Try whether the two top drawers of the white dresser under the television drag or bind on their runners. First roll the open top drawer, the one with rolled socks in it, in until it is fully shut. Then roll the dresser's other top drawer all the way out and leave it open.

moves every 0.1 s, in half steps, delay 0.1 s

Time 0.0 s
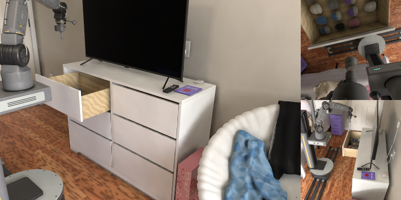C521 R358567680500600500576500435040e336496598

hold
R500506502502500500500
R499518504504500501500
R501538506510500502500
R500558508516502503500
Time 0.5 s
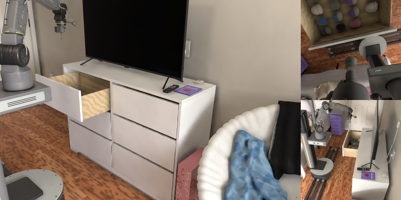C521 R358570681499600502576502435040e336496599

R500574510520502502500
R498584512522504503500
R496586509524504501500
R492584507527504500500
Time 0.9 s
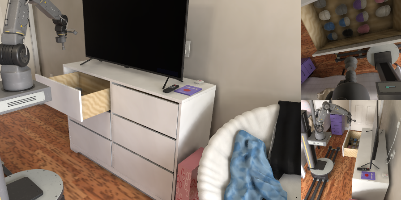C521 R358587683498598517574513434040e337496600

R489578504527506500500
R485574501525508497500
R482566498525508497500
R478558495526508495500
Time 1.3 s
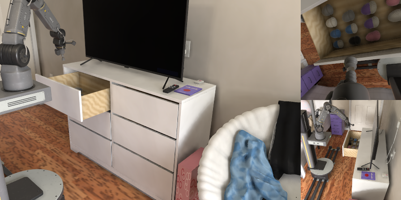C521 R355604684500593536571525434040e339498604

R479552493524510493500
R475546493522510492500
R471540490522510492500
R468534487524512493500
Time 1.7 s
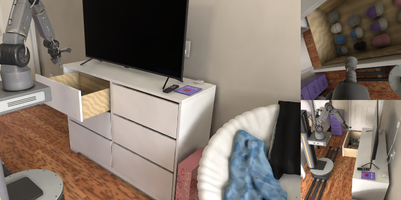C521 R350615682508585552568533434040e340501607

R466530485524514491500
R466526485522514490500
R465522482523514488500
R465520480523514487500e474526537
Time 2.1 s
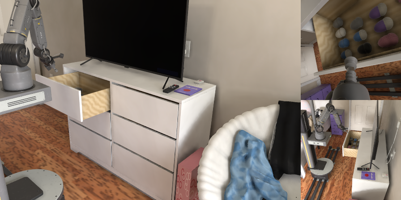C521 R342622679520574565564541434040e338504613

R465522480525516487500e470534543
R469522481525516487500
R472524480524516485500
R476528479526516483500
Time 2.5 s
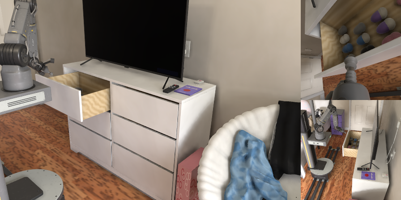C521 R335627674535558574560546435040e331511622

R482536480528516481500
R488542479528516481500
R495550483528516481500
R503558484529516480500
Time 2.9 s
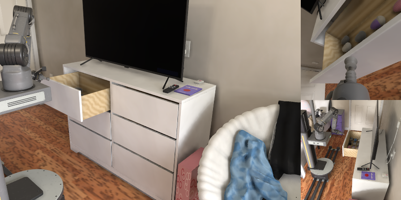C521 R331635670551536578559552438040e320528634

R513568488529514478500
R522576492529512478500
R531572498526510481500
R534562505519508486500e486602507
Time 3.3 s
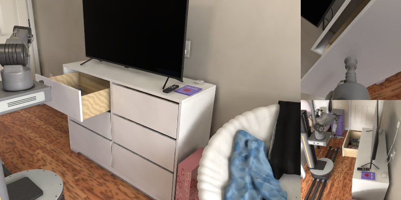C521 R335651668563510577561555444040e311557644

R533540517512506492500e482560498
R531516527505502497500e490520498
R531504535e505502503
R536502540
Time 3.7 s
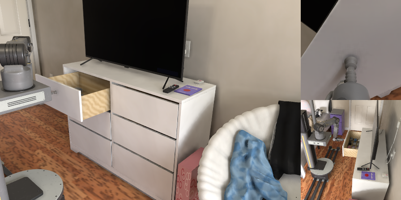C521 R342658672565500576563556446040e308571644

R548502555
R564500573
R572500583
R574498583
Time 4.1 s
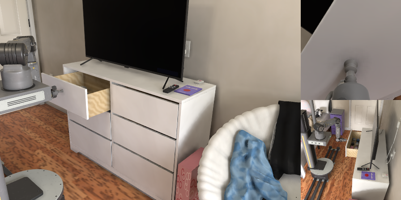C521 R353658685565500576563556446040e313571646

R574498583
R574498583
R574498583
R573498581
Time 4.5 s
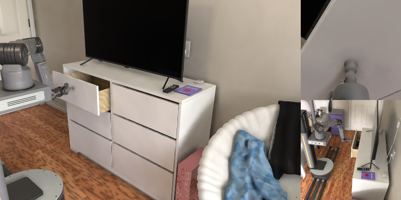C521 R368658702565500576563556446040e322573647

R564498573
R555498561
R539498545
R526498530e512514501
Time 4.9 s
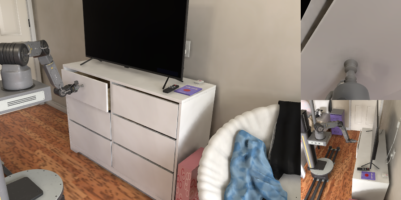C521 R380658716565500576563556446040e331578648

R517498518
hold
hold
hold
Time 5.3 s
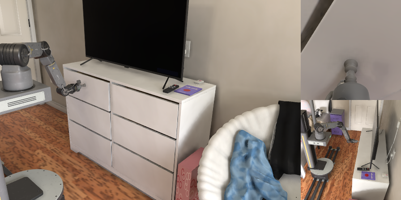C521 R383658719565500576563556446040e332580648

R505498505
R509498508
R510498510
R510498510
R510498510
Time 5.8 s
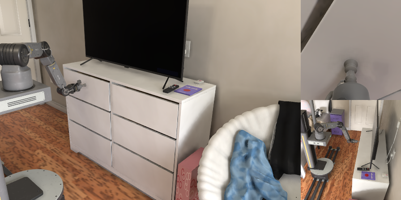C521 R383658720565500576563556446040e333580648

R512498513
R500500500
hold
hold
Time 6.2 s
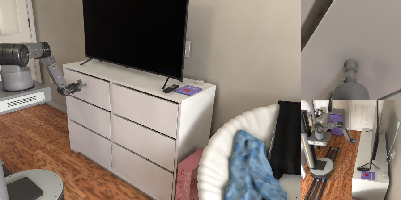C521 R384658720565500576563556446040e333580648

R503498503
hold
hold
R499496494500500502500
R495496485497502503500
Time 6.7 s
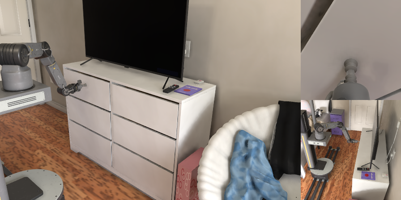C521 R384658720565500576563556446040e333580648

R496496472492504510500
R502496464486506519500
R514494454482508525500
R523496448480510528500
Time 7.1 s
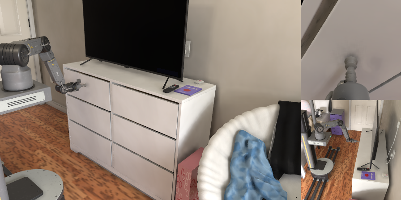C521 R384657713567513573555558440040e333572648

R534496444481510531500
R545494440483510533500
R555494434485510534500
R562496429487510534500
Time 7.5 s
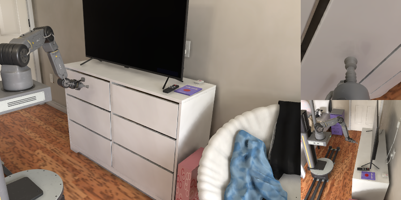C521 R392656700566539565535560428040e341556646

R571498425491510533500
R575498424494510529500
R577498424498510528500
R577500424501508525500
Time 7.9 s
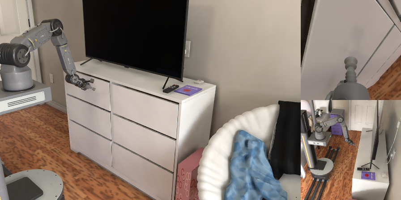C521 R408656684559557557515561422040e357545640

R579500425504508521500e587482447
R579500425508506520500e586488443
R579502427511506517500e587496435
R581504427514506513500e584504430
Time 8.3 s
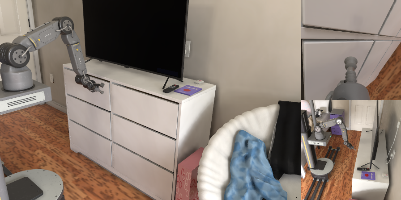C521 R426656667552564556500566425040e377540628

R581504427516506512500
R581504427519506508500
R583504428522506505500
R582506430524506503500
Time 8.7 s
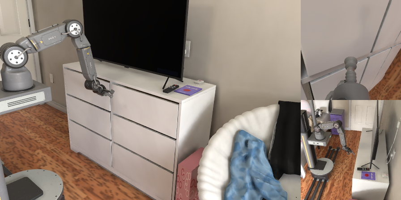C521 R444657650551560562491575434040e395542612

R582508432528506502500e554540428
R584508432531508498500e547550432
R581508435534508495500e543560431
R578508441536508493500
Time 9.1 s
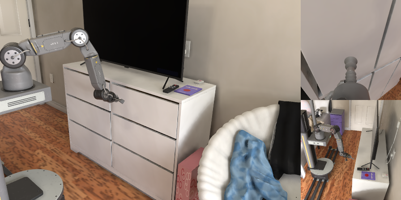C521 R463658635554546571488587453040e408551595

R572510450535508491500
R564510458535508489500
R558508469535508487500
R554508477533508487500
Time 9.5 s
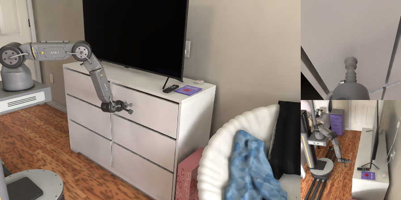C521 R478660625561521576492597479040e414567582

R547508492529506488500
R540506502522504490460
R532502515514504493500
R524500523
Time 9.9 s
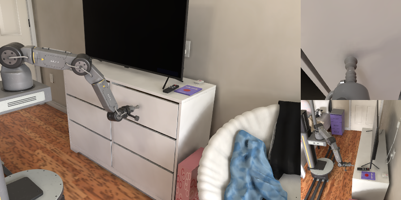C521 R488662624565501576500600499040e414584576

R518500522
R511500515
R507500508
hold
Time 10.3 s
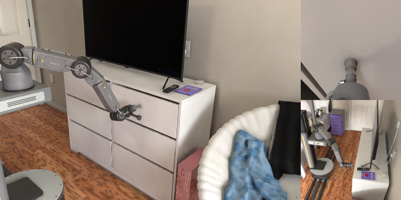C521 R491662627565500576501600500000e413588578

hold
R498500498
R488500487
R469502465
R449502442
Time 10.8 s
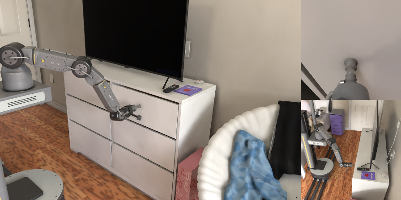C521 R491662626565500576501600500000e414587577

R438502428
R433502420
R432504418
R432504418e503480468
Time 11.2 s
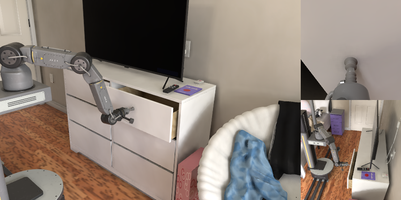C521 R478661613565500576501600500000e416580570

R430504418
R432504418
R432504418
R432504418
